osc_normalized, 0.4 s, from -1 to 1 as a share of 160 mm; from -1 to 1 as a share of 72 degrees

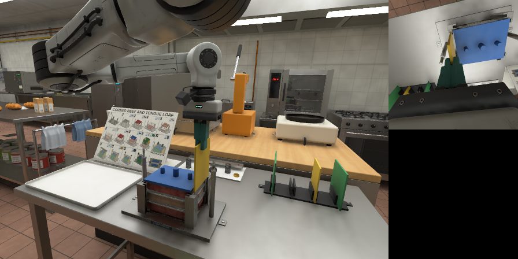R 537 125 237, 0 0 -100, -20 98 0, 4. Base. Camera 87 -158 400, 81 55 -22, 57 -82 3

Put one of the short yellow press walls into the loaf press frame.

[0.001, 0.000, -0.067, 0.000, 0.000, 0.000, 1.00, 0.000, 0.000, 0.000]
